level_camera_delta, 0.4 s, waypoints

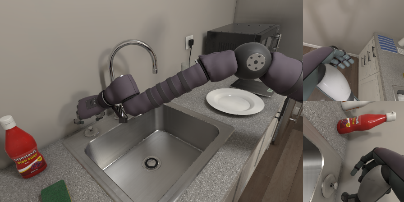R -273 411 585, -36 75 55, -89 -10 -44, 26, tips 15 13 139, 15 72 141, 7 35 80, -9 32 70, -22 32 63. L 430 55 -93, -55 61 57, 46 -36 82, 114, tips 15 24 137, 21 -109 141, 4 -109 141, -13 -110 136, -28 -111 118. Camera 1406, -3 50 87, 100 6 0

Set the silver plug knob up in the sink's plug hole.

R492528511500500500501t500501500i500500500m500500500r500500500l500500500 L500500500500500500500
